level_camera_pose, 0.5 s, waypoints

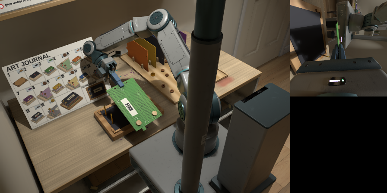R -143 689 862, 58 40 -71, 28 -91 -29, 1. Base. Camera 863, -4 66 75, 100 5 0
R464672466558540429528409471001 B500500500

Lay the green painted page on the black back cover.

R458680458590536477533407484000
